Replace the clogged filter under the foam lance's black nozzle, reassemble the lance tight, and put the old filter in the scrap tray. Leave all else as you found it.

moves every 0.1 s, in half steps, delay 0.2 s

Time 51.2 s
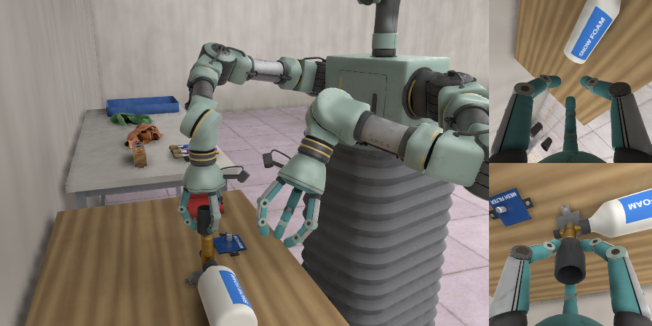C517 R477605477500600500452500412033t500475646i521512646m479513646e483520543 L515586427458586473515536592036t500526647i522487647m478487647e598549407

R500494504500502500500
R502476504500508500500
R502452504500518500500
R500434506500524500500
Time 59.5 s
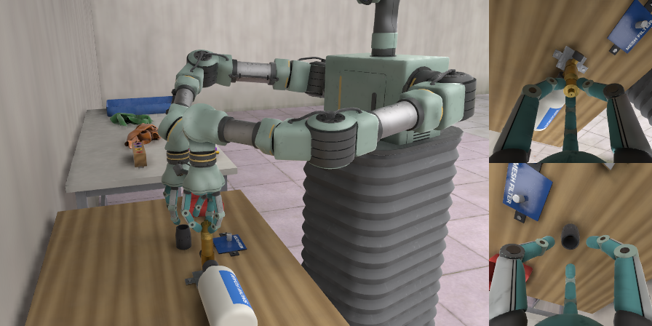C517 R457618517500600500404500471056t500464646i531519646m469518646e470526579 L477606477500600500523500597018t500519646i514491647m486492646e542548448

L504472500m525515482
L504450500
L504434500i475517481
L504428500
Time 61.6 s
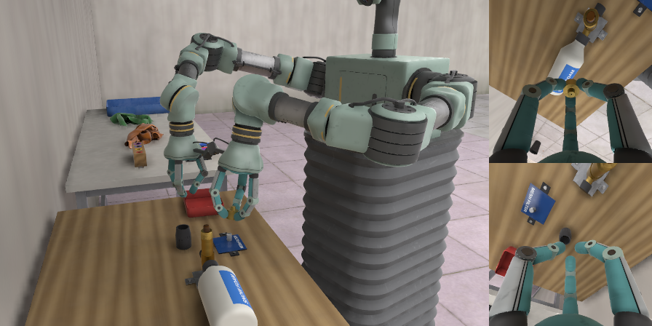C517 R464596504500600500408500461020t500482646i516509646m485509646e474513570 L496588452478596486521519596018t500519646i514492647m487492646e567540420

R559498396500472500500t500501500i499500500m501500500 L579486408483500524500
R553500405500476500500t500509496i490495495m510494495 L572486416485500522500
R542510425498480500500t500494504i507505505m492505505 L562488430488500518500m522516483
R532520443498486500500t500495502 L550490443490500514500i475516481m521518484
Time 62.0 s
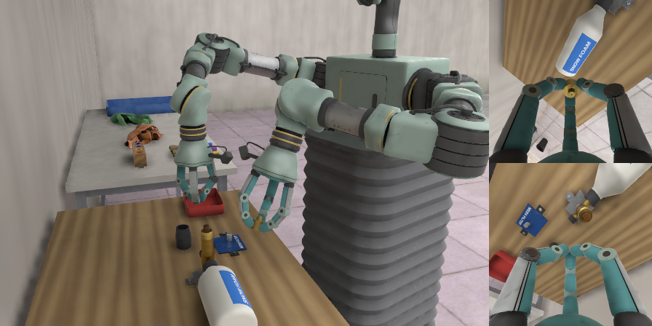C517 R473595485500600501416501446007t500487644i510506643m491505643e479515552 L509586435464590477518531593018t500519647i515494646m488490646e588541410

R519532467498492500500 L531492467492500508500t500482491i481511487m514515490
R510538484 L514494486t500483492i481510489m512515491
R504528496 Li481510488
Ri501500500 Lt500482491
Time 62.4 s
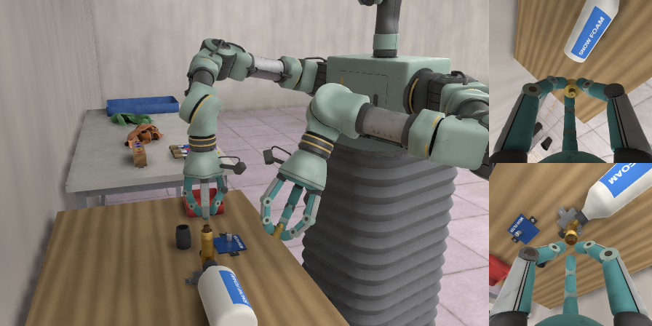C517 R477600477500600500419500441018t500483646i514509647m486508647e482519544 L515585427459587473515536592019t500519647i516494646m487491646e599542406

Lm515514490
hold
R502496504 L502496502500500502500t500481490i481512488m516515489
Lm517515488
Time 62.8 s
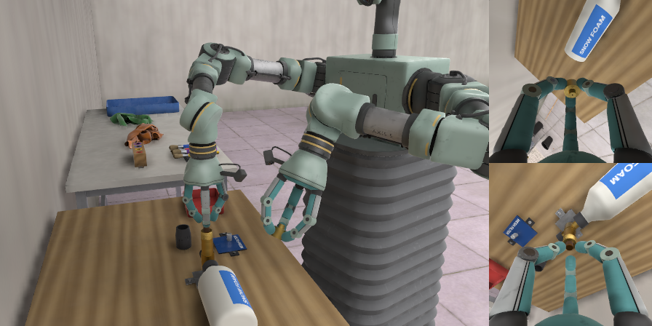C517 R477602477500600500419500441019t500482646i515509647m485509647e482520544 L515585427459587472515536592019t500520647i515494646m486492646e599541406

Lt500480490i480512488
Lt500480489i480512487m518516487
Lt500479489i479512486
Lm519516486
R500498506 L500496506t500478488i478513485m520517485
R500498508 L498496506
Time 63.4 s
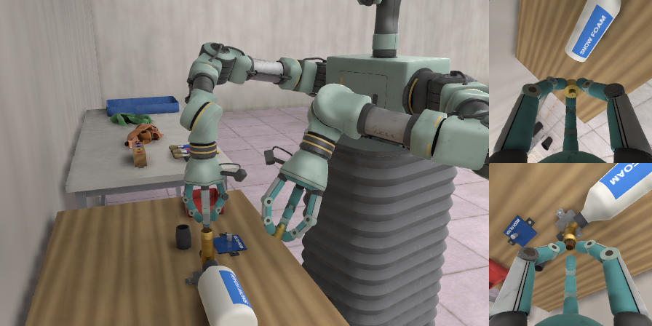C517 R477602477500600500419500441019t500482646i515509647m485509647e482520544 L515585427458587472515537592018t500519647i515494646m485492646e599542406

Li477514485m521517485
Lt500477488i476514484m521517484
Lt500477487m522518483
Li476514483
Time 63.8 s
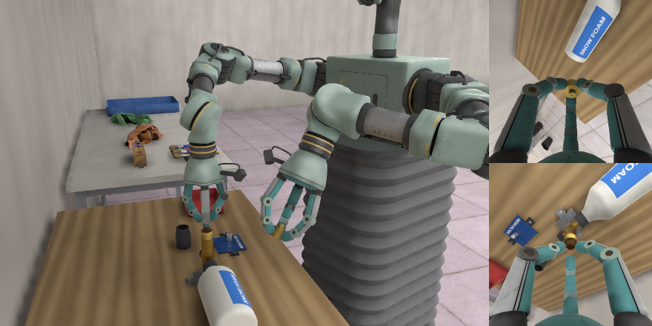C517 R477602477500600500419500441019t500482646i515509647m485509647e482520545 L515585427458587473515537592018t500519646i515494646m485493646e599542406

Lt500476487i475514483m523518483
L502498504
R500502504
R500506504
R500510504
R502512502
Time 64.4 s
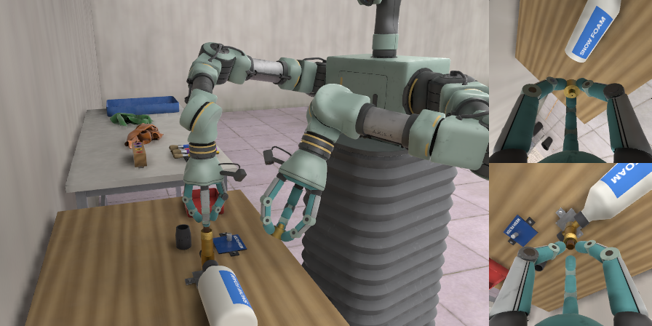C517 R477603477500600500419500441019t500482646i515509647m485509647e482520545 L515585427458587473515537592018t500519646i514493646m485493646e599542406

R502512502
R502512504
R502510504
R502510504
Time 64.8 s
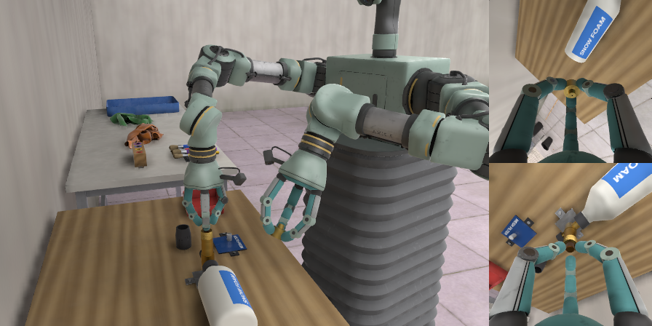C517 R477605477500600500419500441019t500482646i515509647m485509647e482522544 L515585427458587473515537592018t500519646i514493646m485493646e599542406

R502510504
R502510504
R502510504
R502510504
